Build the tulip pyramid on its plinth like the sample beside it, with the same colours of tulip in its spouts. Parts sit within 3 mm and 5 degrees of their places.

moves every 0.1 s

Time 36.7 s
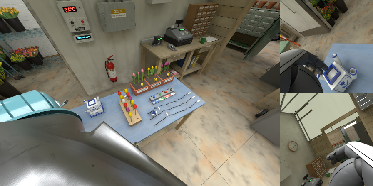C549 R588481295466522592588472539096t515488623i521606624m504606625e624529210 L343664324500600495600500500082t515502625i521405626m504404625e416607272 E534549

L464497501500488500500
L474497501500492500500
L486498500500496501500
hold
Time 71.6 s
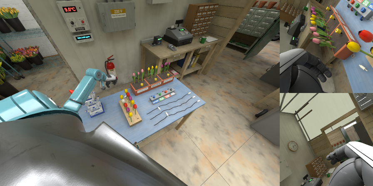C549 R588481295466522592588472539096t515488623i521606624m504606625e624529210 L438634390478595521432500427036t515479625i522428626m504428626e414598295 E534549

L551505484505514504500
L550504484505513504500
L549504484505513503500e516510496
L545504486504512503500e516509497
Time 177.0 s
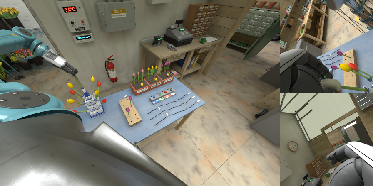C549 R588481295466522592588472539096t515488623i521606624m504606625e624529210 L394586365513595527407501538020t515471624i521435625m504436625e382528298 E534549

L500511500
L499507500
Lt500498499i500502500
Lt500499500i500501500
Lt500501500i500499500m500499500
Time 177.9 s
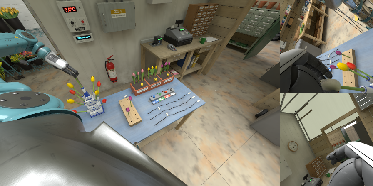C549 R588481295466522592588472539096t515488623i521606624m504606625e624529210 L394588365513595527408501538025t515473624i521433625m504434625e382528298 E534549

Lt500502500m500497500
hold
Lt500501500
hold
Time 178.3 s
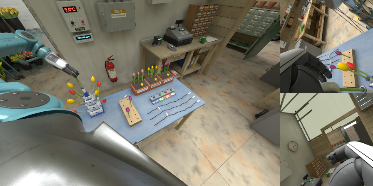C549 R588481295466522592588472539096t515488623i521606624m504606625e624529210 L394588365513595527408501538029t515475624i521431625m504431625e382528298 E534549

hold
hold
hold
L500489500t500505500i500495500m501495500
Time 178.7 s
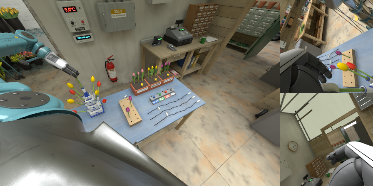C549 R588481295466522592588472539096t515488623i521606624m504606625e624529210 L394588365513595527408501538029t515475624i521431625m504431625e382528298 E534549

L501477500
L501468498
L503465494
L509465483
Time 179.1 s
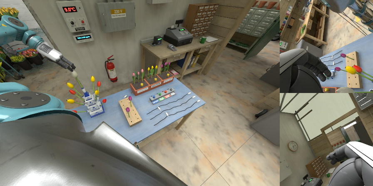C549 R588481295466522592588472539096t515488623i521606624m504606625e624529210 L395574363512595527407501538039t515480624i521426625m505426625e382525296 E534549

L516468470e491482466
L521479460
L523493456
L522510459
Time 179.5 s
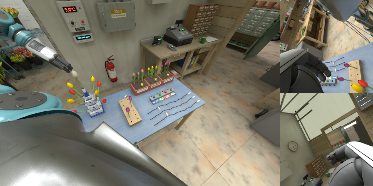C549 R588481295466522592588472539096t515488623i521606624m504606625e624529210 L404568347512595528407500538039t515480624i521426625m505426625e378517279 E534549

L519521465
L514522474
L509517483
L505509491
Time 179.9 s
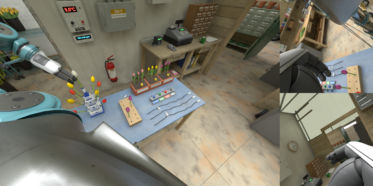C549 R588481295466522592588472539096t515488623i521606624m504606625e624529210 L410576337512595528407501538039t515480624i521426625m505426625e378515268 E534549

hold
hold
hold
hold
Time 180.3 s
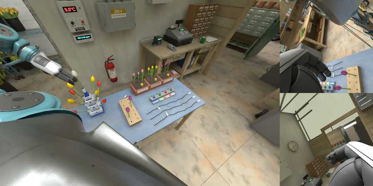C549 R588481295466522592588472539096t515488623i521606624m504606625e624529210 L410576336512595527407501538039t515480624i521426625m505426625e378515268 E534549

hold
hold
hold
hold
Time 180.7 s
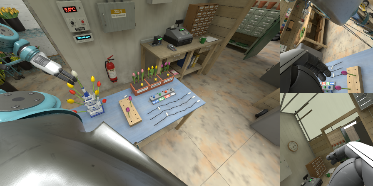C549 R588481295466522592588472539096t515488623i521606624m504606625e624529210 L410576336512595527408501538039t515480624i521426625m505426625e378515268 E534549

hold
hold
hold
hold
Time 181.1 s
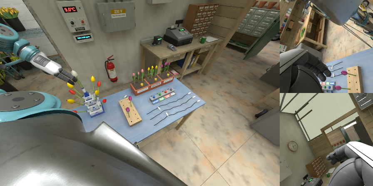C549 R588481295466522592588472539096t515488623i521606624m504606625e624529210 L410576336512595527408501538039t515480624i521426625m505426625e378515268 E534549

done
